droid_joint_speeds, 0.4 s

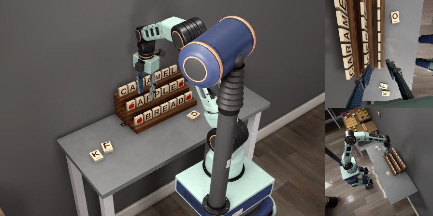R joints -12 27 -19 96 11 58 64, 539 -18 187, 2 1 -100, -96 -27 -2, 50. Torso joints 383. Base. Camera -667 789 1245, 63 -47 -62, -59 -80 0

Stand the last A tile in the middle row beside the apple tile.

[-0.05, -0.69, 0.07, 0.71, -0.26, -0.06, -0.60, 0.27, 0.000, 0.000, 0.000, 0.000]
